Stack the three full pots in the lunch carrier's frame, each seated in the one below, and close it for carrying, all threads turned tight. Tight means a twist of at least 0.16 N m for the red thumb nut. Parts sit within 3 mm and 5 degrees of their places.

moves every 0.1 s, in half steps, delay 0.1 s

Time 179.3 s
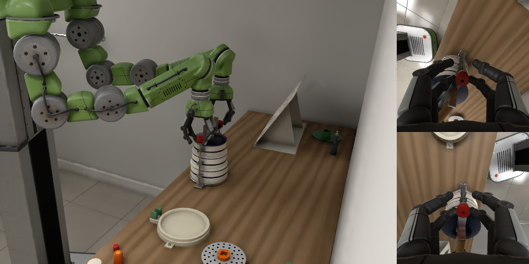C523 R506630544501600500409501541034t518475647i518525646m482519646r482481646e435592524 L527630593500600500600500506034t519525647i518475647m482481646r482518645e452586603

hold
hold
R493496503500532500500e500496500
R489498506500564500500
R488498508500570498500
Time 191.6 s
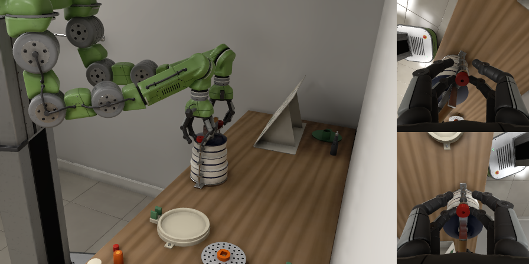C523 R506629544500600500409500542034t518475647i518525646m482519647r482482647e434588524 L527630593500600500600500505034t519525647i518475647m482481646r482518645e452587602

R498498500m500488496r500512496 Lm500512496r500488496
Rm500496499r500504499 L498496502m500504499r500496499
Ri500501500m500501500r500499500 Lm500499500r500501500
Rt500498500i500502500m500501500r500499500 Lt500502500i500498500m500499500r500501500
Rt500497500i500503500m500501500r500498500 L496498499t500503500i500497500m500499500r500502500
Rt500496500i500503500m500502500r500498500 Lt500504500i500496500m500498500r500502500
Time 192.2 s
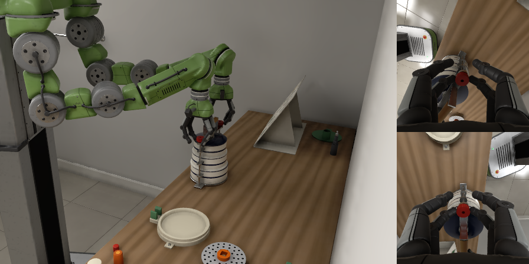C523 R506629544500600500409500542037t518474647i518526646m482521647r482479647e434588524 L527629593500600500600500505037t519526647i518474647m482479646r482520646e452587603

Rt500496500i500505500m500506500r500494500 Lt500506500i500494500m500493500r500508500
R498496500t500498500i500502500m500509500r500492500 L498496500t500510500i500490500m500486500r500515500
R498486500m500506500 L498486500t500509500i500491500m500486501r500515501
R498472500t500501500 L498472500
R496452499 L496448499t500502500m500495500
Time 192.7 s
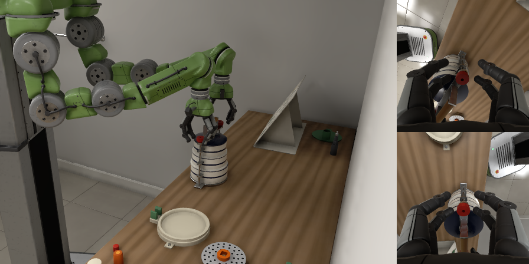C523 R506627544500600500410500543043t518470647i518529646m482529647r482471647e434586524 L527627593500600500600500505058t519537647i518464647m482465647r482535647e453585603

R494438499500500498500e506478501 L495432505500500498500r500502500e502448502
R493440492503500488500 L494434529499500487500e483468515
R491454484505500477500e470506485 L490450555497500477500e465506529
R486472479506500471500e474504488 L485468570496500472500e456532533
R485478476509500469500 L486474566496500471500
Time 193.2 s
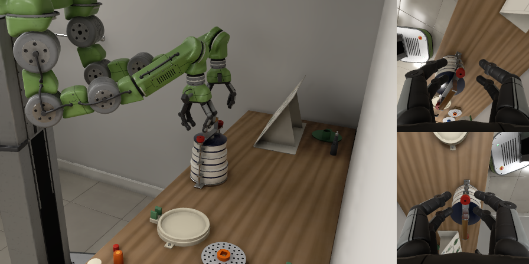C523 R505614542514599503410511543042t518471647i518529646m482529647r482471647e429585522 L526613602514599498599486505059t519538647i518463647m482463647r482537647e446582607

R482478461508500473500 L491484553499500477500
R482472451506500481500 L495490534499500485500
R487476454503500495500 L499496514499500494500
R493484468499500504500
R496490483499500506500
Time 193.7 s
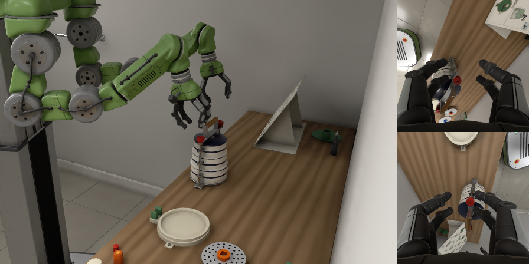C523 R502609532526596507412521543042t518471647i518529646m482529647r482471647e421589517 L525611610526596496596474505059t519538647i518463647m482463647r482537647e441587611

hold
hold
hold
hold
hold
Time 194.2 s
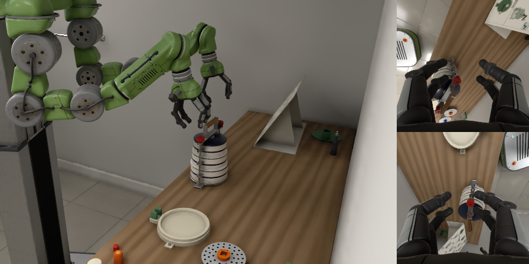C523 R502608532525597507412520543042t518471647i518529646m482529647r482471647e422589517 L525611610526597496596474505059t519538647i518463647m482463647r482537647e441587611

hold
hold
R498500500
hold
hold
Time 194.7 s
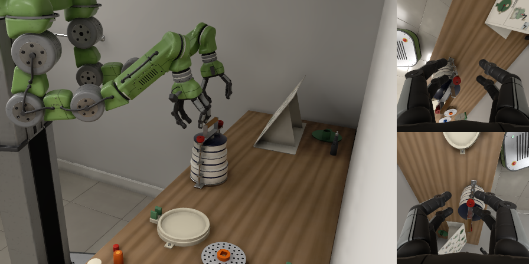C523 R502608532525597507412520543042t518471647i518529646m482529647r482471647e422589517 L525611610526597496597474505059t519538647i518463647m482463647r482537647e441587611

hold
hold
hold
hold
hold
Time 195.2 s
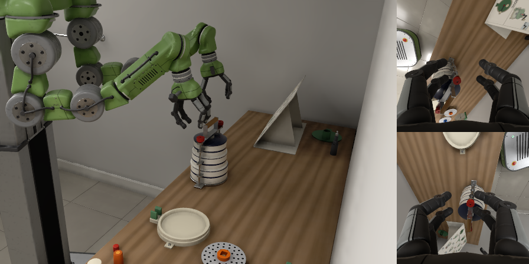C523 R502608532525597507412520543042t518471647i518529646m482529647r482471647e422589517 L525611610526597496597474505059t519538647i518463647m482463647r482537647e441587611

done
